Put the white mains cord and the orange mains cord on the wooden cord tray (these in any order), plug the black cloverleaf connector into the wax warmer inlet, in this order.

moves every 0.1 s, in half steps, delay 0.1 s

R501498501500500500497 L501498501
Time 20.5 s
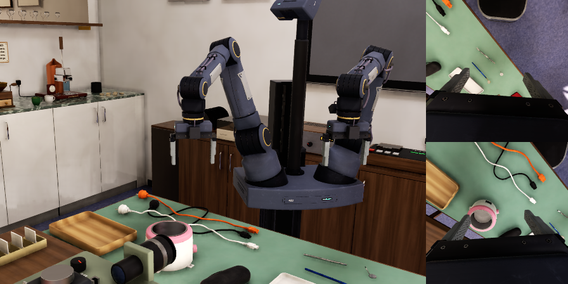C514 R487596579500600500598500517110e511513649 L600591566500600500599500517110e640517633

R498502511500498500500
R490510526500492500488 L502500504
R477520550500486500500
R465532576500480500490
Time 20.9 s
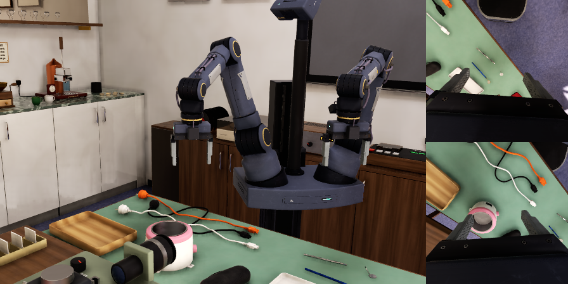C514 R485598582500600500598500521098e512513651 L600591566500600500599500517110e640517632

R459540589499474501500
R456544598499472501491
R456542598500472500500 L501498501
R453544598500472500490
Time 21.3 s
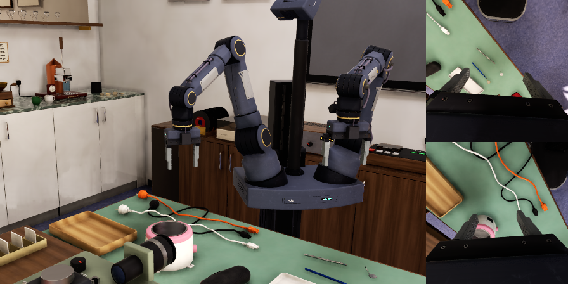C514 R476607602500600500592500539079e516512657 L600591566500600500599500517110e640517633

R455544596500472500500
R455542596501472501491
R455542596501472501500
R455542596500472500490
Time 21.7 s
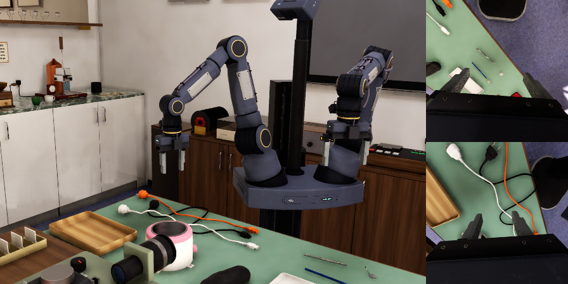C514 R465617622500600500582500558060e518511658 L600591566500600500599500517110e640517632

R455544596499470501500
R453544598500470503491
R455542596501472501500
R456542595501472501491
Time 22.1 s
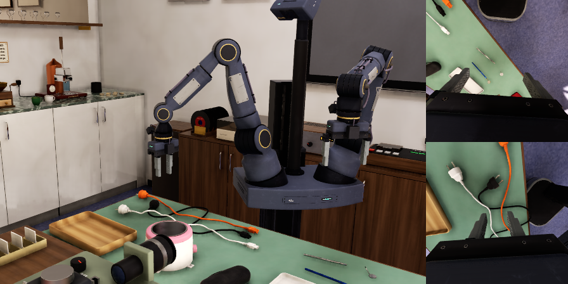C514 R454628646501600500566500575041e509514647 L600591566500600500599500517110e640517632

R462536582501476501500
R475524555500482500500
R485514535499488501500
R488512529500490503500
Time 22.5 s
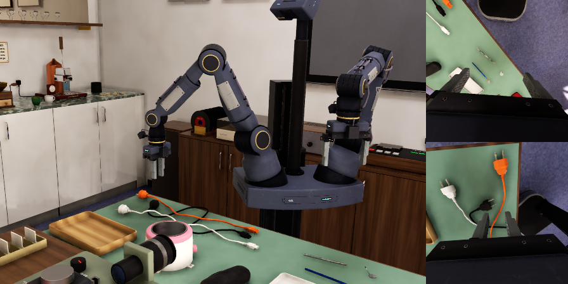C514 R448634658501600500555500583032e500519640 L600591566500600500599500517110e640517632

R488514529500490500500e477512514
R488514529500492500500e479508535
R488518532500492500497e479506545
R489534528500492500500e469514547
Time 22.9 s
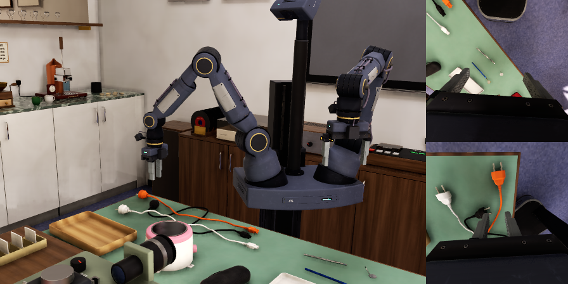C514 R445638665500600500549500587032e494522646 L600591566500600500599500517110e640518632

R489552525499494501500e459522549
R491556519499496501500e462526543
R496548510e468524530
R502534504501498501500
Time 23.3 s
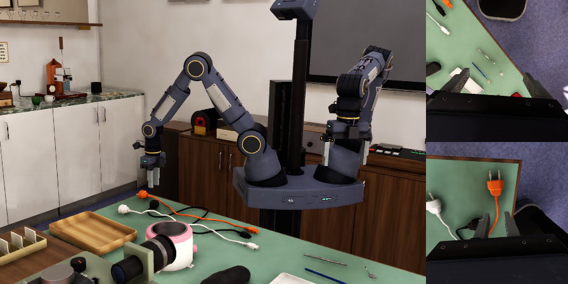C514 R443649669500600499546500589029e486527654 L600591566500600500599500517110e640517632

R501516501
hold
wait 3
R503498503
hold
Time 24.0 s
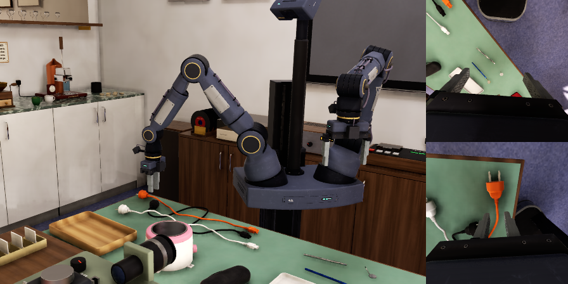C514 R443652669500600500545500589029e485528655 L600591566500600500599500517110e640517632

R503496503
hold
hold
R501500501
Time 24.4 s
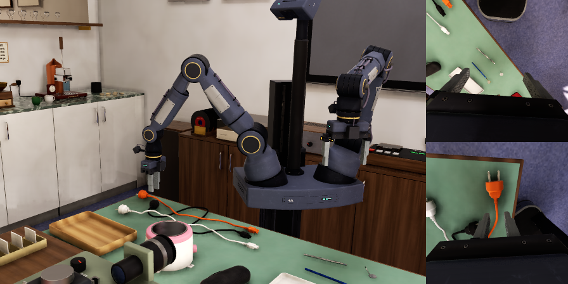C514 R443651669500600500545500589029e485528655 L600591566500600500599500517110e640517632

R501504501
R501516501
R501528501500502500500
R500538500
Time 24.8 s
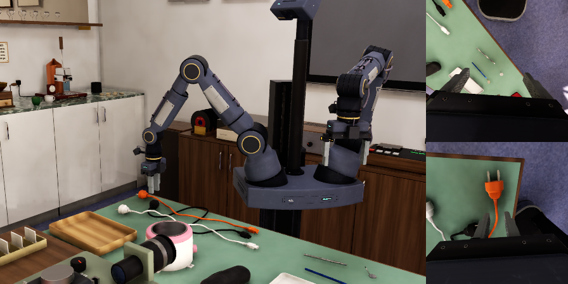C514 R443655669500600500546500589029e483530655 L600591566500600500599500517110e640517632

R500542500500502500500
R500534500
R501522501499502501500
R501510501
